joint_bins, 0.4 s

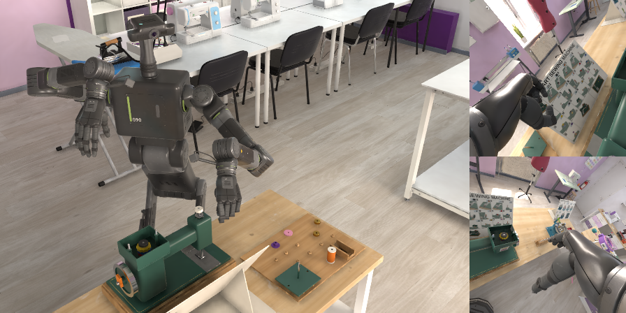R joints 119 13 -83 79 -99 94 -114, 504 9 536, 0 0 -100, 100 0 0, 96, tips 15 -12 123, 21 106 124, 4 106 125, -13 107 122, -28 104 102. L joints 43 46 -13 101 37 -87 35, 552 389 324, 18 -8 -98, -94 -31 -15, 11, tips 17 -28 106, 18 -65 108, 6 -44 74, -10 -40 66, -22 -39 60. Torso joints 373. Base. Camera 1712 638 1280, -84 -15 -52, -17 99 -1

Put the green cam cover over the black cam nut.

128 128 128 128 128 128 128 255 128 128 128 128 128 128 128 128 128 128 128 128 128 128 128 63 161 176 123 168 174 86 32 129 125 129 128 127 130 128 128 129 128 128 129 128 128 129 128 128 128 128
